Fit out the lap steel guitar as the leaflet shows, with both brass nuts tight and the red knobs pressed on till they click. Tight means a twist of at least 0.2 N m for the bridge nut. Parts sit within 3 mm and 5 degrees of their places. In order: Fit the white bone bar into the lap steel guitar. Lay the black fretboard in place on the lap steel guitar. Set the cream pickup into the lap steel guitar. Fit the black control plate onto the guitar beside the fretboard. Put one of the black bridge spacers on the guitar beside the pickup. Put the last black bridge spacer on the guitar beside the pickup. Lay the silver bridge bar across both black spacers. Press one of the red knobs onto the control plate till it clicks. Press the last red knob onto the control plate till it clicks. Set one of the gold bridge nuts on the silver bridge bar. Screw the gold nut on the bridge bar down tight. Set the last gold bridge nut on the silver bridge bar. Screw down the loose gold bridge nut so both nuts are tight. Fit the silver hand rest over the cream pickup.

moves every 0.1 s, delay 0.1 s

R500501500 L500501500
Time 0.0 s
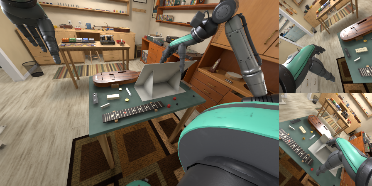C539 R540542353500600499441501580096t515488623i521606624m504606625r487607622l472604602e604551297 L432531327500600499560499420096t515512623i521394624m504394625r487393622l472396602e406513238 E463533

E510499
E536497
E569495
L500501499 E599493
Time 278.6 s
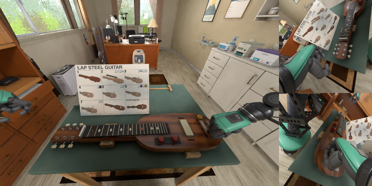C538 R574603298499600500400499493000t519539606i519549608m507544568r490542560l479541554e623557225 L385572302499600500431500427013t517473606i517433608m506457574r490460566l479461559e371536205 E500530

R450500497i500500498
R482500492t497506498i501498498e497512493
R522499491t497508496i501496497m500500498r500500499l500500499e493525480
R547500497i501494497m500500497r500501498l500501498e494520483
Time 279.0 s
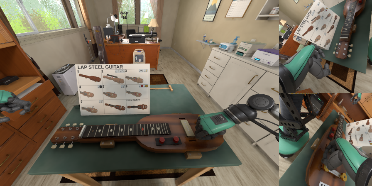C539 R573602294499600501400499495000t520541606i520552607m507544567r490542559l479541554e624559221 L386573301500600500432500427013t517473606i517433608m506457574r490460566l479461559e373536204 E500530

R555501508t498506497r500501497e499503496
R523501514t499506497m500501497l500501498e504488509
R478499515r500500498
R451500508t500506496i501496497r500501498l500500499
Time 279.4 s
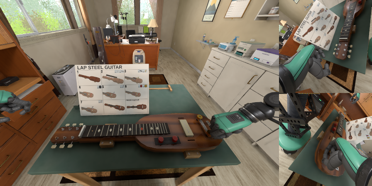C538 R578602298498600500400498493000t519537607i520546607m507545563r490543557l478542552e623557225 L385572301499600500431500427013t517473606i517433608m506457574r490460566l479461559e371536205 E500530

R441501500t499505498i500503499r500500499
R469499494m500499502r500499502l501499502e499504499
R511499491t495506497i500498498m500499503r500499503e495519483
R543500494t498507497i501495497m500500501r500500501l501500501
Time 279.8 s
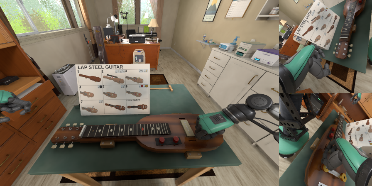C539 R568602294499600500400499494000t521542606i520552607m507544565r490542558l479541553e624558222 L386573301500600499431500427013t517473606i517433608m506457574r490460566l479461559e373536203 E500530

R557501506t498505497i501493497m500500499r500501499l500501499
R536501513r500501498
R491500515m500500498l500500499
R457499509l500500499e506478519
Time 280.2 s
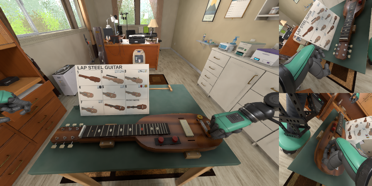C539 R580602298499600500400499494000t519539607i521549607m507544564r490543557l478542552e623559224 L385572301499600500431499427013t517473606i517433608m506457574r490460566l479461559e371536204 E500530

R443500500t499503498i499500499m500501498r499500498e504484514
R460499496t499505498i500499498m500500502r500499501l500500501e501498503
R499499493t495509496i500498498r500499502l501499502e496517487
R534499494i500495497m500500502r500500501l501500501
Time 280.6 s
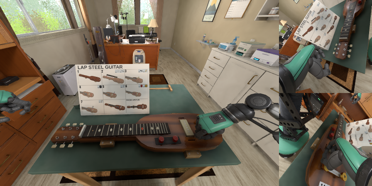C539 R567602295499600501400499495000t521542606i520551607m507545564r490542557l478541552e624558223 L386573301500600500431500427013t517473606i517433608m506457574r490460566l479461559e372536203 E500530

R553500502m500500499r500501499l500500499
R546502511t498506496
R506500515
R467499515
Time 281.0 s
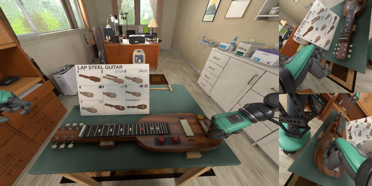C539 R581602297499600500400499493000t519539607i520548607m507545563r490543557l478541551e623560223 L385572301499600500431500427013t517473606i517433608m506457574r490460566l479461559e371536205 E500530

R446499507t498504498i500500499m500501498r499501498l500501499e505482516
R451500499t498503498i500502499m500500501r500499501l501500501e502491509
R487500494t495505497i500501499m500499504r500499503l501499503e497511493
R527499492t495507496i501497498m500499503r500499503l501499502e494521480
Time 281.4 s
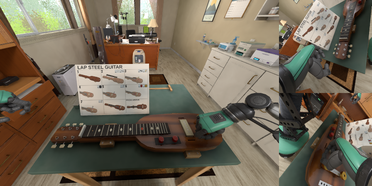C539 R568601295499600501400499495000t522543606i519553607m507544565r490542558l478541553e625557224 L386573301500600500431500427013t517473606i517433608m506457574r490460566l479461559e373536203 E500530

R553501499t497505497i501494497m499500500r499500500e496514484
R555502511i501492497m500501498r500501498l500501499e500500499
R516501516m500501498l500501498e504487513
R473499516t499506497r500501498e506480520
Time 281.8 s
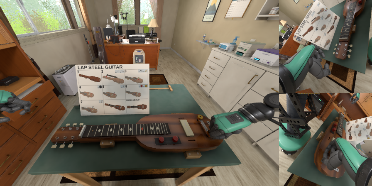C539 R581602297499600500400499493000t520540607i520549607m507545564r490543557l478542552e622560223 L385572301499600500431500427013t517473606i517433608m506457574r490460566l479461559e371536205 E500530

R448500509t498505497i500498498m500500498r500501498l500501498e504484519
R498500504499500499500t498506498i500506499m500499500r500499500l501500500e500501499 B500500500
R520499505499499498500i500503500m500499502r500499502l501499502e499503495
Rm500499504r500499503l501498503
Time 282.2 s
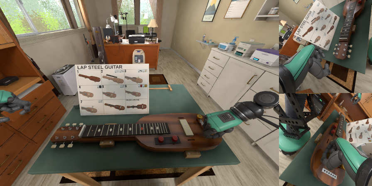C539 R578602297499600500400499491000t519541605i520552607m507544564r490542557l479541552e624559223 L386573301500600500432500427013t517473606i517433608m506457574r490460566l479461559e373536204 E500530

Ri500498499r500499503l500499503
Rm500500502
Ri500497498m500500502
R500500503500502500500t500503498i500494497m500500501
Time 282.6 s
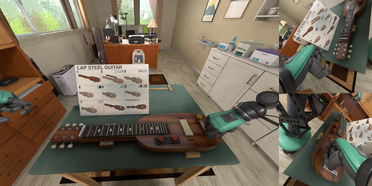C539 R578602297500600500400500492000t518541605i520554608m507544568r490541560l478540554e624558224 L386573301500600500431500427013t517473606i517433608m506457574r490460566l479461559e372536204 E500530

R500499500500503500500t500505497i501493496m500500498r500501498l501500499
R500499498500503500500t500504498i501493497m500500497l501501498
R500499496499503500500t500500501i500498499m500500497r500501498
R499499496m500501500r499500500
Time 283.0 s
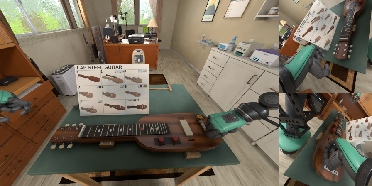C539 R577602296499600500400500495000t518541605i520552607m507544565r490542558l479541553e623560221 L386572301500600500431499427013t517473606i517433608m506457574r490460566l479461559e372536204 E500530

R499499497m500500502r500499501l500499501
Rt500500499r500499502l500499502
Rm500500502
hold
